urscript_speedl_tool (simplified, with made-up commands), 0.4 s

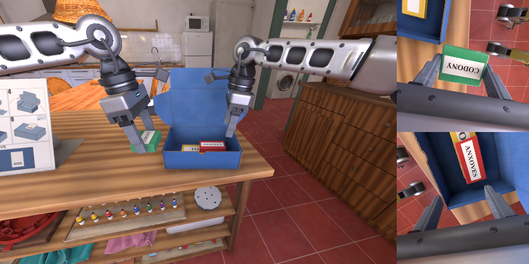R 95 208 398, -13 99 4, 9 -3 100, 71. L -128 188 294, 20 98 0, 0 0 -100, 68. Base. Head 0 30. Camera 344, 0 50 87, 100 0 0

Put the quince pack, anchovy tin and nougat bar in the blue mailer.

right: speedl(in_tool([-0.144, 0.038, -0.047, -0.15, 0.53, 0.40]), a=5)
right: rq_move(89)
left: speedl(in_tool([0.097, -0.147, 0.036, 0.00, 0.00, 0.00]), a=5)
left: rq_move(107)
set_base([0.000, 0.000, 0.000])
set_head([0.00, 0.00])
